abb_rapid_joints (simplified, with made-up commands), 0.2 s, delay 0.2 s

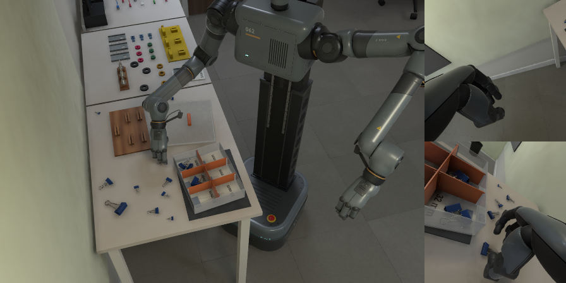R joints -14 23 7 93 -129 55 131, 445 -286 38, -1 0 -100, 87 49 -1, 21, tips 17 20 107, 26 72 109, 6 44 75, -13 40 67. L joints 30 117 -61 119 111 -18 -11, 462 470 261, -1 -1 -100, -96 28 1, 15, tips 17 -31 123, 25 -63 125, 6 -63 125, -13 -41 67. Torso joints 781. Base. Camera 1275 521 1383, -56 -37 -74, -53 85 -3
T_ROB_R: MoveAbsJ [-14.1,22.6,6.9,92.7,-128.8,55.1,131.0], v10, fine, tool0;
T_ROB_R: g_MoveTo 21.2;
T_ROB_R: Set_thumb [17.4,20.2,107.4];
T_ROB_R: Set_index [26.3,71.9,108.6];
T_ROB_R: Set_middle [5.6,43.9,74.8];
T_ROB_R: Set_ring [-13.1,40.2,66.6];
T_ROB_L: MoveAbsJ [29.8,116.9,-60.5,118.7,110.8,-17.6,-10.6], v10, fine, tool0;
T_ROB_L: g_MoveTo 15.2;
T_ROB_L: Set_thumb [17.0,-31.1,123.3];
T_ROB_L: Set_index [24.9,-62.8,124.9];
T_ROB_L: Set_middle [5.6,-62.7,124.9];
T_ROB_L: Set_ring [-13.1,-40.6,66.5];
Set_torso [781.1];
Set_base [0.0,0.0,0.0];

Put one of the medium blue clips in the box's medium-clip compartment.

T_ROB_R: MoveAbsJ [-12.5,21.0,5.6,85.2,-127.3,50.5,125.5], v150, fine, tool0;
T_ROB_R: g_MoveTo 21.3;
T_ROB_R: Set_thumb [17.5,20.1,107.3];
T_ROB_R: Set_index [26.2,72.0,108.5];
T_ROB_R: Set_middle [5.6,43.9,74.6];
T_ROB_R: Set_ring [-13.1,40.2,66.7];
T_ROB_L: g_MoveTo 15.3;
T_ROB_L: Set_thumb [17.2,-31.1,123.3];
T_ROB_L: Set_index [25.3,-63.2,124.7];
T_ROB_L: Set_middle [5.6,-62.6,124.9];
T_ROB_L: Set_ring [-13.3,-40.6,66.6];
